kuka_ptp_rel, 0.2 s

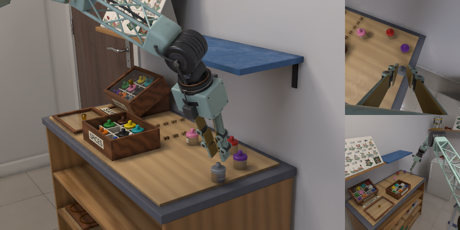R joints 49 64 56 27 55 -80, 833 -741 927, 38 13 -92, 27 -96 -2, 32. Torso joints 152. Base. Camera 58 -1771 1480, 49 81 -33, 85 -53 -4

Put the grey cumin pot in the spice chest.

PTP_REL {A1 0.07, A2 0.24, A3 -0.24, A4 0.04, A5 0.06, A6 -0.07}
